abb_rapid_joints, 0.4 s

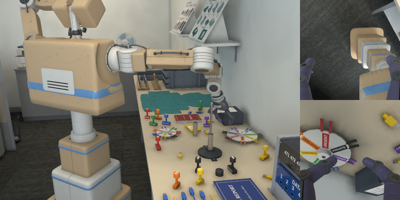R joints 100 75 -122 89 -45 -11 34, 426 -577 82, 39 -15 -91, 37 93 1, 46, tips 0 -32 146, 0 31 147. L joints 164 33 -118 121 -76 59 -100, 265 248 413, 0 0 -100, 0 -100 0, 126, tips 0 75 146, 0 -74 147. Torso joints 491. Base. Camera -956 -961 635, 82 49 -29, 51 -86 -3
T_ROB_R: MoveAbsJ [99.7,75.0,-122.4,88.7,-45.2,-11.3,34.0], vmax, fine, tool0;
T_ROB_R: g_MoveTo 46.1;
T_ROB_R: Set_thumb [0.0,-31.8,146.1];
T_ROB_R: Set_index [0.0,30.9,146.7];
T_ROB_L: MoveAbsJ [164.3,33.0,-117.7,120.6,-75.5,58.8,-100.0], vmax, fine, tool0;
T_ROB_L: g_MoveTo 126.1;
T_ROB_L: Set_thumb [0.0,74.6,146.0];
T_ROB_L: Set_index [0.0,-74.0,146.6];
Set_torso [490.8];
Set_base [0.0,0.0,0.0];

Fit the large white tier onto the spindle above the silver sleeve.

T_ROB_R: MoveAbsJ [95.1,73.4,-122.0,71.3,-40.8,-1.8,27.9], vmax, fine, tool0;
T_ROB_R: g_MoveTo 45.9;
T_ROB_R: Set_thumb [0.0,-31.9,146.1];
T_ROB_R: Set_index [0.0,30.7,146.7];
T_ROB_L: MoveAbsJ [164.4,33.0,-117.8,120.6,-75.6,58.8,-100.1], vmax, fine, tool0;
